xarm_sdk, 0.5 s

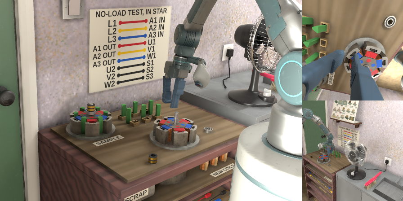R 533 -192 117, 3 17 -99, -99 17 0, 22. Camera -204 929 604, 56 -75 -34, -79 -61 6
arm.set_servo_cartesian([533.3, -191.6, 116.5, 179.9, 9.7, -99.7])
arm.set_gripper_position(210)

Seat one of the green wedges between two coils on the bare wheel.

arm.set_servo_cartesian([662.3, -157.8, 105.1, 180.4, 3.1, -99.5])
